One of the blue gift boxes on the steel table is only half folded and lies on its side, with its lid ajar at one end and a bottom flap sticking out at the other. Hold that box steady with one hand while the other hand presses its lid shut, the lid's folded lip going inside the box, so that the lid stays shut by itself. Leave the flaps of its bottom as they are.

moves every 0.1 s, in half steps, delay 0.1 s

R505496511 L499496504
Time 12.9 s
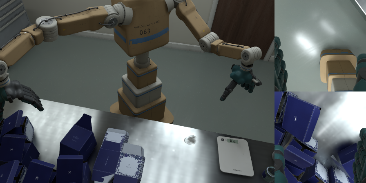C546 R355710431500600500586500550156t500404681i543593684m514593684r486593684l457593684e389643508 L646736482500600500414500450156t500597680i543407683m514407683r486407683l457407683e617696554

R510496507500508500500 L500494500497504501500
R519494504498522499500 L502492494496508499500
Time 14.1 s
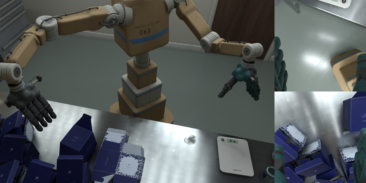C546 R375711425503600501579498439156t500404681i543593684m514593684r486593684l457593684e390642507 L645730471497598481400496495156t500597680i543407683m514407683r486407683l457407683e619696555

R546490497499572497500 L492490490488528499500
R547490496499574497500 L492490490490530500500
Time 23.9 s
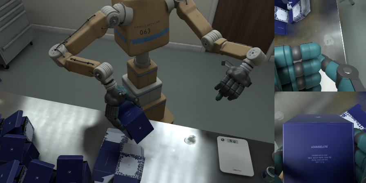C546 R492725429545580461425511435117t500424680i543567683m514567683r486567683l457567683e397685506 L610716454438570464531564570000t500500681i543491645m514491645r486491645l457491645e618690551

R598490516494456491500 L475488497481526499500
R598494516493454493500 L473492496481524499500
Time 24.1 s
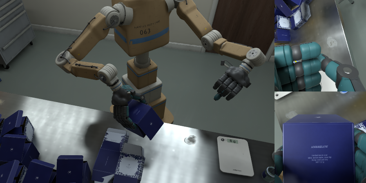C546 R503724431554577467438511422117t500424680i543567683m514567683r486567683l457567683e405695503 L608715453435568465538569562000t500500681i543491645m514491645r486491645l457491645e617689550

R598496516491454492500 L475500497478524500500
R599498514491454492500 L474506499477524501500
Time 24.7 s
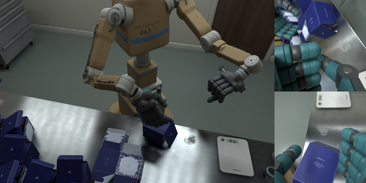C546 R537724435572570496489506401081t500446682i543554684m514554684r486554684l457554684e439713495 L599718450425559468550581531000t500500681i543491645m514491645r486491645l457491645e614688547

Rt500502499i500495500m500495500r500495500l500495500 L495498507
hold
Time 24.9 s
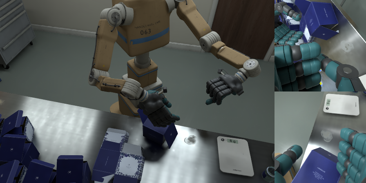C546 R542725436573569501497504400081t500445681i543552683m514552683r486552683l457552683e445714494 L598720450424557468550582526000t500500681i543491645m514491645r486491645l457491645e613689547

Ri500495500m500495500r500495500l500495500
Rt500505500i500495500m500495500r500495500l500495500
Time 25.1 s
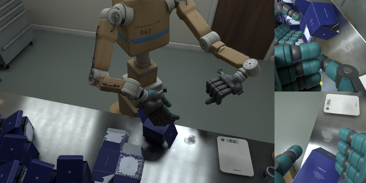C546 R541724436573569501497504400075t500447680i543548683m514548683r486548683l457548683e445714494 L598720450424557468551582526000t500500681i543491645m514491645r486491645l457491645e613690547

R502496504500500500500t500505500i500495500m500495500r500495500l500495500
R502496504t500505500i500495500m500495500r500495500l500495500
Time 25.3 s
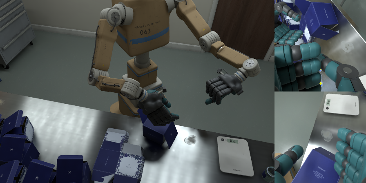C546 R541725436573569501497504400070t500449680i543545683m514545683r486545683l457545683e445714494 L598720450424557468550582526000t500500681i543491645m514491645r486491645l457491645e613689547

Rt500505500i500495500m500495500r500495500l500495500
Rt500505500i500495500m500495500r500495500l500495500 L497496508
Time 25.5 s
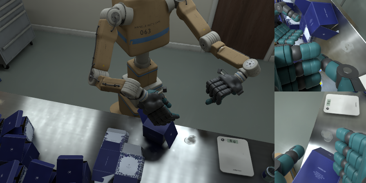C546 R542724436573569501497505400065t500452680i543543683m514543683r486543683l457543683e445714494 L598720450424557468550582526000t500500681i543491645m514491645r486491645l457491645e613689547

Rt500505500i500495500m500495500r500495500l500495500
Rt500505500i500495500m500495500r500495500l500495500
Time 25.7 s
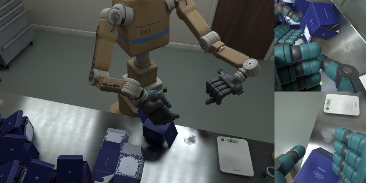C546 R541725436573569501497504400060t500454680i543540683m514540683r486540683l457540683e445714494 L598720450424557468551582526000t500500681i543491645m514491645r486491645l457491645e613690547

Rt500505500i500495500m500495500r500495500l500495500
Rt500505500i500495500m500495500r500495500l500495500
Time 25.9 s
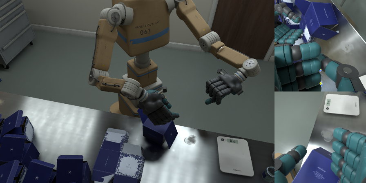C546 R541725436573569501497504400055t500456680i543537684m514537684r486537684l457537684e445714494 L598720450424557468550582526000t500500681i543491645m514491645r486491645l457491645e613690547

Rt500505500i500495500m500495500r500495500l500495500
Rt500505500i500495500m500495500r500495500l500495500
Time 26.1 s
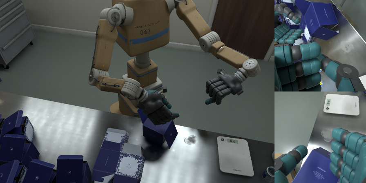C546 R541725436573569501497504400049t500459680i543534683m514534683r486534683l457534683e445714494 L598720450424557468550582526000t500500681i543491645m514491645r486491645l457491645e613690547

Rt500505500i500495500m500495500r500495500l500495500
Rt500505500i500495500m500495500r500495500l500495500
